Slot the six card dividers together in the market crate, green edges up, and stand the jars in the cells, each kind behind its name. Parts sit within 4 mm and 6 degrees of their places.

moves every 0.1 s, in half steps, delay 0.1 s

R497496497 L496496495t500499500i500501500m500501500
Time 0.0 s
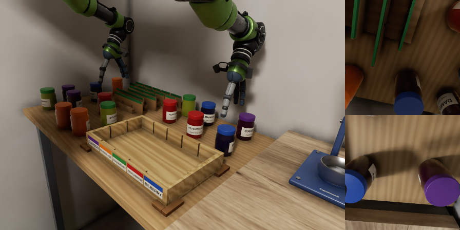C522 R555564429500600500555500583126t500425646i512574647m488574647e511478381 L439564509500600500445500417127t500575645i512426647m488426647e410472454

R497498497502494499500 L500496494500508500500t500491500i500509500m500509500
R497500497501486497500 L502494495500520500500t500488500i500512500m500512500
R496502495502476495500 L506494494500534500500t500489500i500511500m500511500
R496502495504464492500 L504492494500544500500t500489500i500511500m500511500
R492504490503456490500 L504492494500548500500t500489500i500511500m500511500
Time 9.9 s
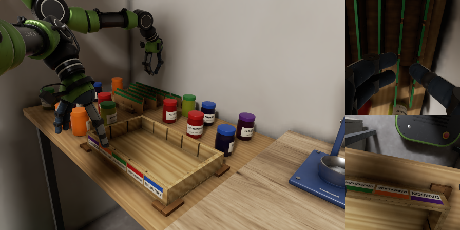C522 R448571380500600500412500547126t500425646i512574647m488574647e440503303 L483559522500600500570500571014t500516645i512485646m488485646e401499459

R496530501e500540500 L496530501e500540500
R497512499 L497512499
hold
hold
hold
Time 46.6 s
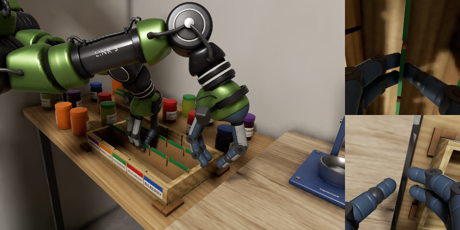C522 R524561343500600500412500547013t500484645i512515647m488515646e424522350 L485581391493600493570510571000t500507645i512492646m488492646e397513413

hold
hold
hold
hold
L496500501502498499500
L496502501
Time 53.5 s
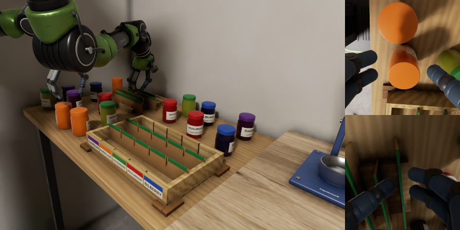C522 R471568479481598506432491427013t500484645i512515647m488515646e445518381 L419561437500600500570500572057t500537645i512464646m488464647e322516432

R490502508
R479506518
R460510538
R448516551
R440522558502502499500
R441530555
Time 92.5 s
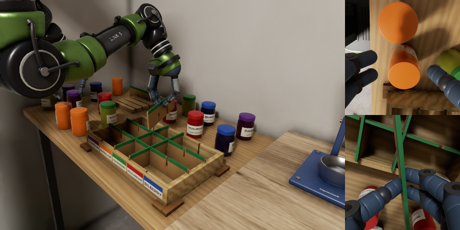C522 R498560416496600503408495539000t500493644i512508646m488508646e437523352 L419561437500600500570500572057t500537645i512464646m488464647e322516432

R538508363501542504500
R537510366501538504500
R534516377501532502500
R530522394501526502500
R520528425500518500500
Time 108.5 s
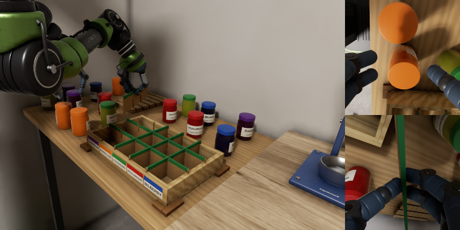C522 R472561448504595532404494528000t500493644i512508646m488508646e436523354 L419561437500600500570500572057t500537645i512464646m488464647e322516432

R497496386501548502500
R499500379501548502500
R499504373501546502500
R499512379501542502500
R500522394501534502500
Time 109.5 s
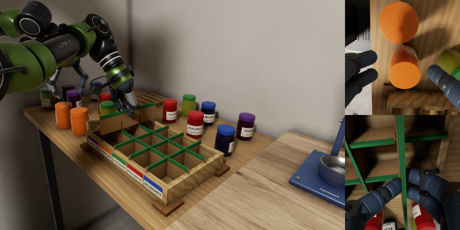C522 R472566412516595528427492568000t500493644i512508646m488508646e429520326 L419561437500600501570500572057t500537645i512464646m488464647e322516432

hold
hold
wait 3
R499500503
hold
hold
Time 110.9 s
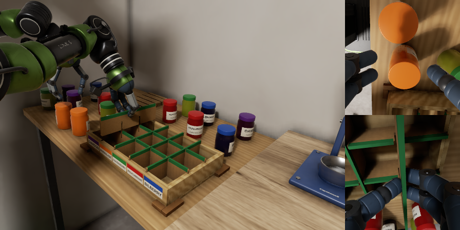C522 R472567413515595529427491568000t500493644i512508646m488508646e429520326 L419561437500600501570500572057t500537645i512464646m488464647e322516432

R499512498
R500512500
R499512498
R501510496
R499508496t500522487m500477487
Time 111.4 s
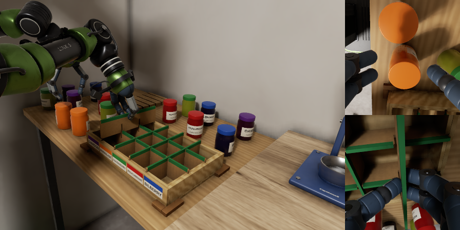C522 R472569413514594530427489568000t500493644i512508646m488508646e429519325 L419561437500600501570500572057t500537645i512464646m488464647e322516432

R496504501
hold
R500502500
R504504499
R502504499
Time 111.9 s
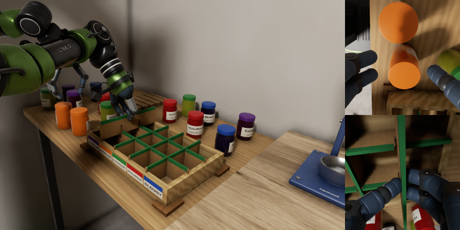C522 R472570413515594530427490568000t500493644i512508646m488507646e429519325 L419561437500600501570500572057t500537645i512464646m488464647e322516432

R497502503
R496502501
R499502496
R502504493
R499504496
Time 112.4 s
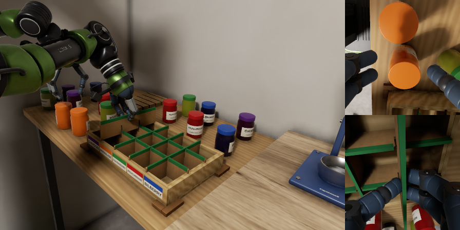C522 R472570413515594530427490568000t500493644i512508646m488507646e429519325 L419561437500600501570500572057t500537645i512464646m488464647e322516432

R494504500
R496504501
R502506499
R508506497
R504506501
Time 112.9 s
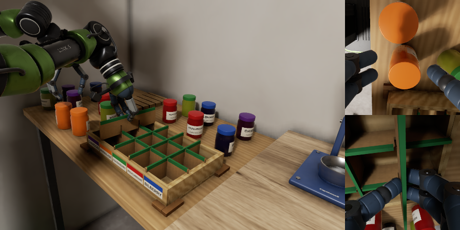C522 R472570413515594530427489568000t500493644i512508646m488507646e429519325 L419561437500600501570500572057t500537645i512464646m488464647e322516432

R498500501
hold
hold
hold
hold
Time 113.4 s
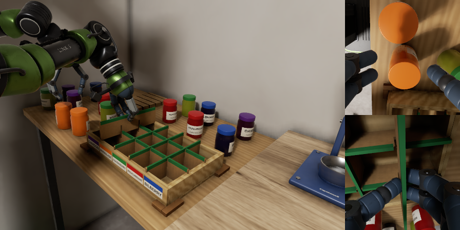C522 R472570413514594530427489568000t500493644i512508646m488507646e429519325 L419561437500600501570500572057t500537645i512464646m488464647e322516432

hold
R500498500
R500496500t500522488i500478488m500477487
R502494499500498500500
R502494499500494500500
R502498499500492500500
R498500501
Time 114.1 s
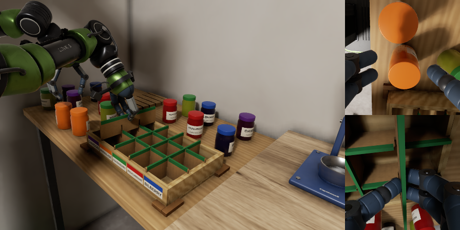C522 R472569413514594530426490567000t500493644i512508646m488507646e429519325 L419561437500600501570500572057t500537645i512464646m488464647e322516432

R500502500
R501502497
hold
R497502499
R496502501
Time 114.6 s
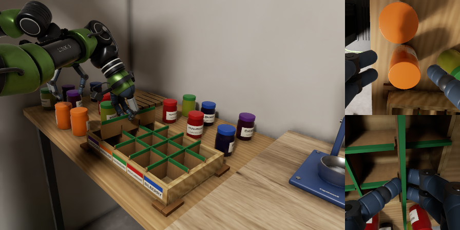C522 R472570413513594531425489565000t500493644i512508646m488507646e428519324 L419561437500600501570500572057t500537645i512464646m488464647e322516432

R499502498
R504502494
R502502495
R498502501
R493502505
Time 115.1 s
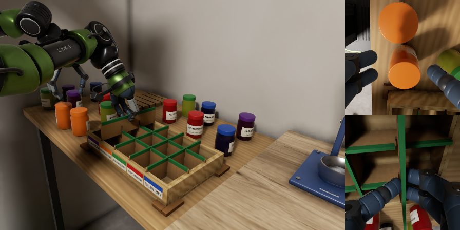C522 R472570412513594531425489565000t500493644i512508646m488507646e428519324 L419561437500600501570500572057t500537645i512464646m488464647e322516432

R497502503
R501502497
R506504494
R503506497
R500510500
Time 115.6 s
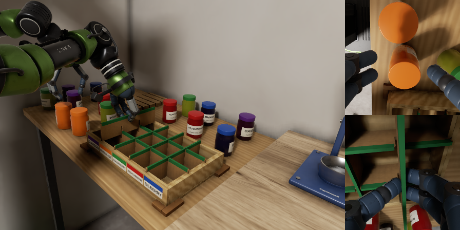C522 R472570413513594531425490565000t500493644i512508646m488507646e428519324 L419561437500600501570500572057t500537645i512464646m488464647e322516432

hold
hold
hold
hold
hold
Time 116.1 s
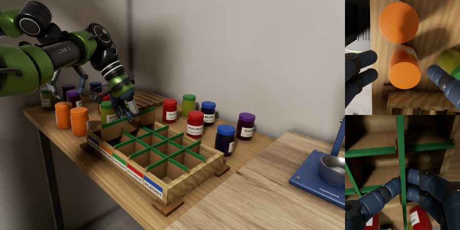C522 R472571412513594531425490565000t500493644i512508646m488507646e428519324 L419561437500600501570500572057t500537645i512464646m488464647e322516432

R497502499
R495498498
R496498495
R499498496500502500500
R501498496
R501498496
R501500496498502501500
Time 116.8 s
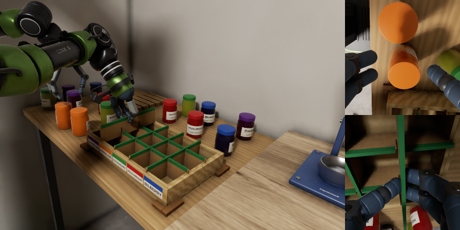C522 R472571412514594531425490565000t500493644i512508646m488507646e428519323 L419561437500600501570500572057t500537645i512464646m488464647e322516432

R501500496
R501502497
R502502499497500503500
R501504502
R501504504496498506500
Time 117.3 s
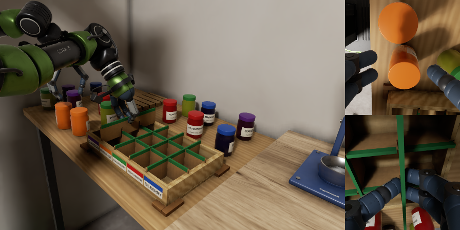C522 R472571412513595530426490566000t500493644i512508646m488507646e428519324 L419561437500600501570500572057t500537645i512464646m488464647e322516432

hold
R501502502
hold
hold
hold
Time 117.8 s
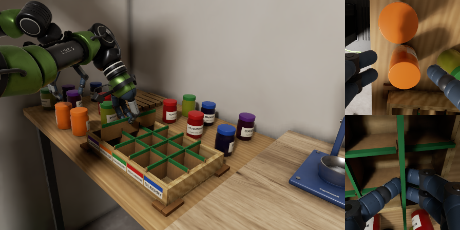C522 R473572412511595528425489566000t500493644i512508646m488507646e428520326 L419561437500600501570500572057t500537645i512464646m488464647e322516432

hold
R502502499501502497500
R500506500
R497508503
R496510501
R500510500
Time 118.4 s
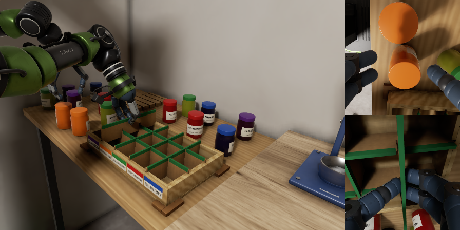C522 R473573413512595529426490566000t500493644i512508646m488507646e428520326 L419561437500600501570500572057t500537645i512464646m488464647e322516432

R503510497
R501512497
R500512500
R500514500
R500514500
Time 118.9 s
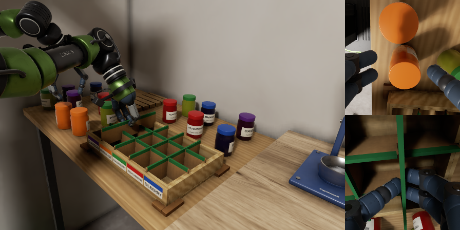C522 R473575412512595529426489566000t500493644i512508646m488507646e428520326 L419561437500600501570500572057t500537645i512464646m488464647e322516432

R500514500i500477487m500478488
R499514498
R499514498
R499516498
R499516498
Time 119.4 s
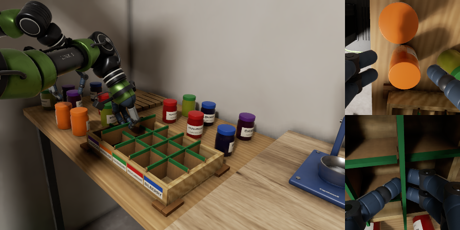C522 R473577413512595529426489566000t500493644i512508646m488507646e428520326 L419561437500600501570500572057t500537645i512464646m488464647e322516432

R501516497
R502514499
R501514497
R501516497
R501516497
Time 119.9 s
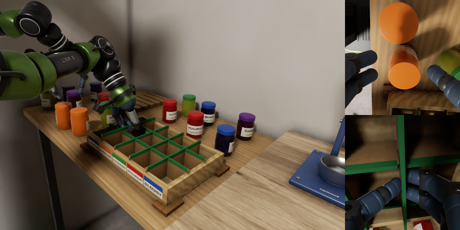C522 R472579413512595529426489566000t500493644i512508646m488507646e428520326 L419561437500600501570500572057t500537645i512464646m488464647e322516432

R501516497
R501516497
R501514497
R501514497
R501500497
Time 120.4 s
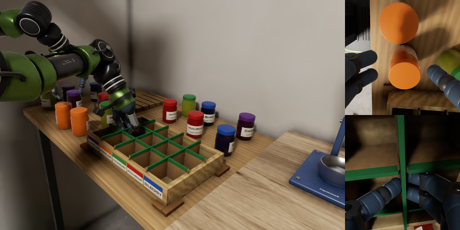C522 R472581413512595529426489566000t500493644i512508646m488507646e429520326 L419561437500600501570500572057t500537645i512464646m488464647e322516432

hold
hold
hold
hold
hold
R501500497t500515492i500483491m500484492 L498500513500498500500
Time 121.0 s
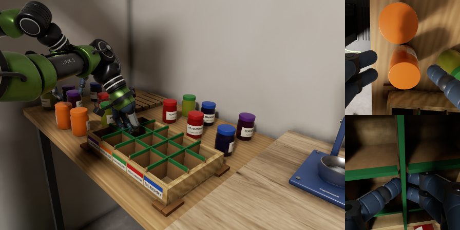C522 R472581413512595529426489566000t500493644i512508646m488507646e429520326 L419561437500600501570500572057t500537645i512464646m488464647e322516432

R501498497t500505498i500495498m500495498 L498500530500496500500
Rt500499500i500501500m500501500 L496500559500492500500
R501496497t500498500i500502500m500502500 L494498583500490500500
Rt500497500i500503500m500503500 L492498607500484500500
R499494498t500495500i500503500m500504500 L489498623502480499500
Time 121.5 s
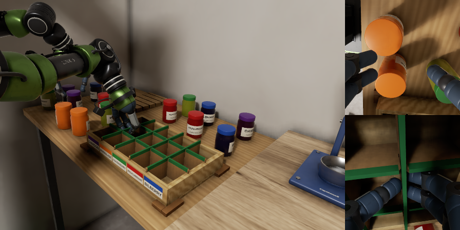C522 R473581413512595528426490566003t500491645i512511646m488510647e429520326 L418561447500600500567500574057t500537645i512464646m488464647e322516426

R500482500t500486501i500513500m500513500 L489498634502476499500
R500466500500498500500t500479501i500520500m500520500 L488498638502472499500
R498438501498492501500t500478500i500522500m500522500 L489498640502470499500
R494418502496482501500t500485500i500515500 L489498640502470499500
R478414510494472502500t500492500 L489498640503470501500
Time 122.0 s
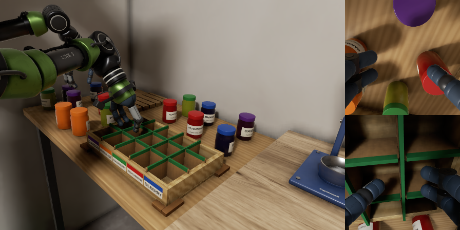C522 R473575412511595528424490565046t500468645i512531647m488531647e428520326 L417561473500600500552500585057t500537645i512464646m488464647e333519415

R458424519492464503500 L489498640503470501500
R439448531490458502500 L489498640503470501500
R426466537490454502500t500499500 L488498638503470501500
R422480539490450502500 L488498638502472499500
R424486536490450502500 L487498636500474500500
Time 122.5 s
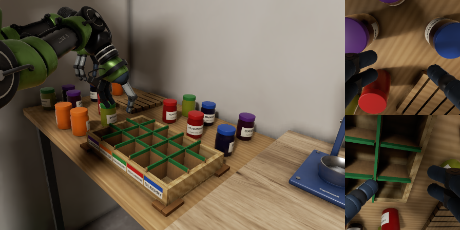C522 R463562417503597525410492543056t500463646i512536646m488536647e432520327 L415561502500600500534500594057t500537645i512464646m488464647e351523421

R425488533489450500500 L488498626500480500500
R427490533489450500500 L491496610503484501500
R429490534489450500500 L491496582503490501500
R431492531489450500500 L495496557
R431494531490450497500 L496498529
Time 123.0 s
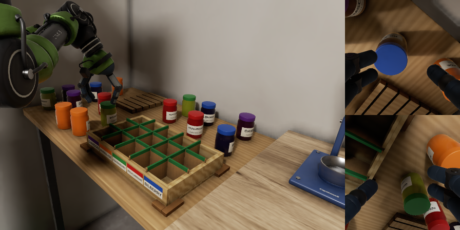C522 R448560425496599516401495510056t500463646i512536646m488536647e436521332 L413560525500600500522500598057t500537645i512464646m488464647e363523436

R429496532490450497500
R429498532492450496500 L499498503
R427500533492450496500
R426500535492450495500
R424500536492450495500
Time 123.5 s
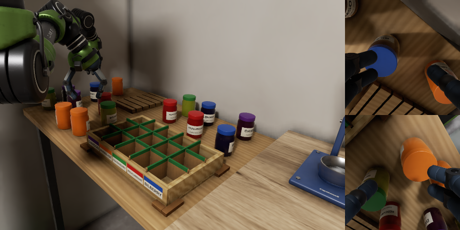C522 R434560432495600508403497476056t500463646i512536646m488536647e438523340 L413560528500600500521500598057t500537645i512464646m488464647e364522439

R418498538491450493500
R414500539494450494500
R412510540494454494500
R415522537495458493500
R434532528496470495500
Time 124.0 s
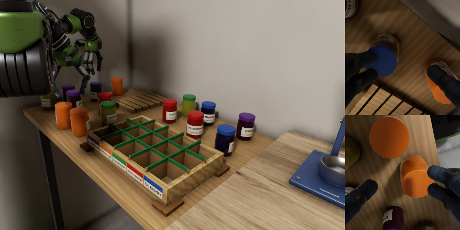C522 R417561440498600501417499445056t500463646i512536646m488536647e436523350 L413560528500600501521500598057t500537645i512464646m488464647e364522439

R457534517499480498500
R479524507
hold
hold
hold
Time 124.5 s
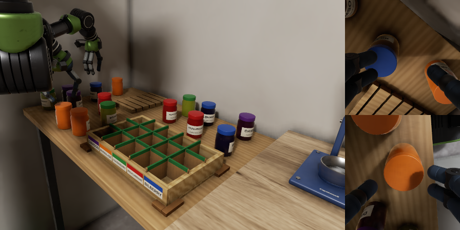C522 R410566443500600500424500435056t500463646i512536646m488536647e434523355 L413560528500600501521500598057t500537645i512464646m488464647e364522439

hold
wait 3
R501500496
hold
hold
hold
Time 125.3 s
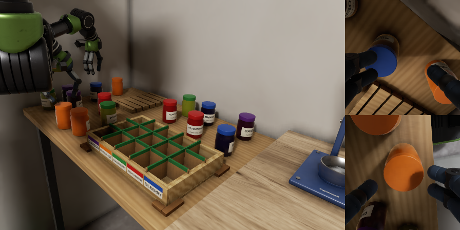C522 R410566443500600500424500435056t500463646i512536646m488536647e434523354 L413560528500600501521500598057t500537645i512464646m488464647e364522439

R499508496t500497500i500503500m500503500
R499520496
R499532496
R499538498
R501536497
R501530497
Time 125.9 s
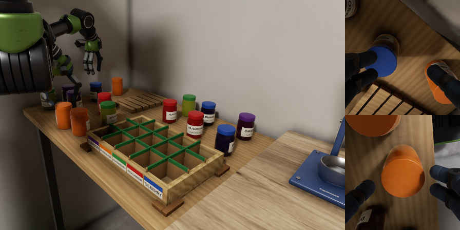C522 R410569443500600500424500435061t500460646i512539646m488539647e434523354 L413560528500600501521500598057t500537645i512464646m488464647e364522439

hold
hold
hold
hold
Rt500504500i500496500m500496500 L508500505
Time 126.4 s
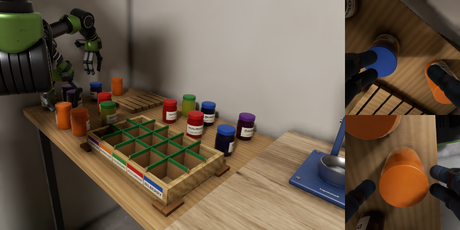C522 R410574443500600500424500435062t500460646i512539646m488539647e434523354 L413560528500600501521500598057t500537645i512464646m488464647e364522439

Rt500512500i500488500m500488500 L518502515
R499500498t500507499i500495500m500495500 L537506531
Rt500502500m500498500 L552510545
Rt500508498i500495499m500494499 L568514560
Rt500520495i500486497m500485497 L578516568
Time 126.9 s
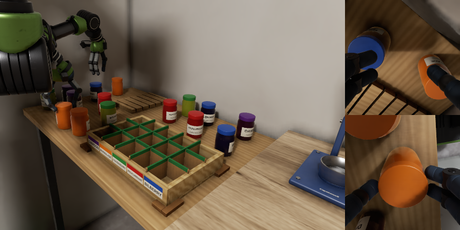C522 R410574443500600500424500435051t500465645i512533647m488534647e434523354 L417561532499600500521500598057t500537645i512464646m488464647e367521443

Rt500530490i500478494m500477494 L577516566
R499496496t500529490i500477494m500477494 L567512557
R499486496t500529490m500476493 L552508543
R499470496m500475493 L535504528
R499442498500502500500 L520502514
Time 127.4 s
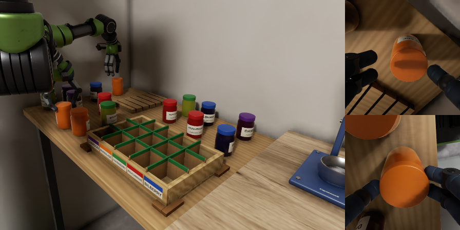C522 R410573443500600500424500435046t500469644i512532646m488533647e434523354 L433565545499600500521500598057t500537645i512464646m488464647e378516457

R499416498 L508500505
R505392496500506500500
R516382492499506498500
R540392488499508498500
R565412481500508500500
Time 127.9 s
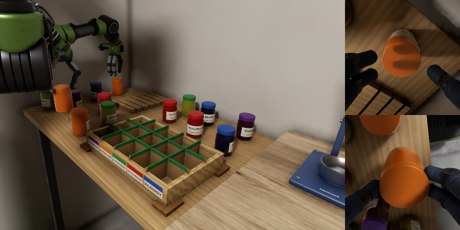C522 R411556442500600500422500437046t500469644i512532646m488533647e433523356 L434565547500600500521500598057t500537645i512464646m488464647e380515459

R594444471500510500500
R617468464500510500500
R630486460499512498500
R634494460499512498500
R634498458499512498500
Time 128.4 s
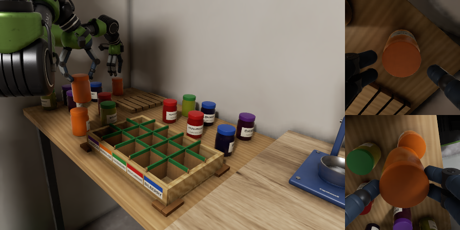C522 R432546437500600500418500443046t500469644i512532646m488533647e436523350 L434565547500600501521500598057t500537645i512464646m488464647e380515459

R634500460501512497500
R634502460502512499500
R634504460502512499500
R634506460499512498500
R634506460499512498500
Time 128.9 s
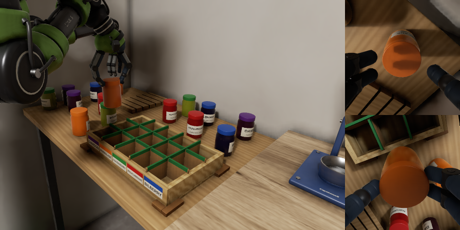C522 R459547429499600500413499450046t500469644i512532646m488533647e435523341 L434565547500600501521500598057t500537645i512464646m488464647e380515459

R635508462501510497500
R631514462501510497500
R614526468501508497500
R592538473499506498500
R560542483
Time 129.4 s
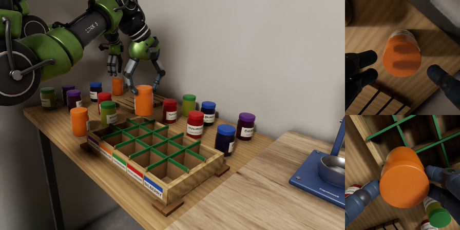C522 R485550422500600500410500456046t500469644i512532646m488533647e431523341 L434565547500600501521500598057t500537645i512464646m488464647e380515459

R532538488
R512526493
hold
hold
hold
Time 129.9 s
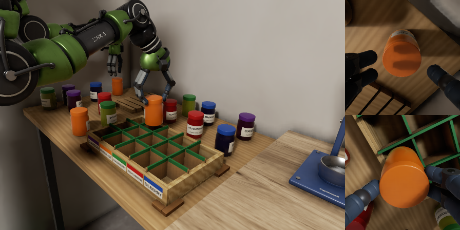C522 R491557420500600500410500457046t500469644i512532646m488533647e430523342 L434565547500600501521500598057t500537645i512464646m488464647e380515459

L499498498
hold
R497498499 L499500498t500503500i500497500m500497500
R500502500 L499504498
R500504500 L501510497i500498500
R500508500t500527491i500476493 L501512497
R500508500 L502514499
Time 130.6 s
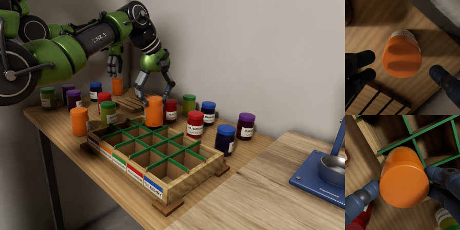C522 R491558420500600500410500457046t500469644i512532646m488533647e430523342 L435566547499600500521500598062t500540645i512461646m488462647e380515459

R500508500501500502500 L502514499
R499506498 L499514498
R499506498 L499514498
R499506498 L499512498
R499506498 L499514498
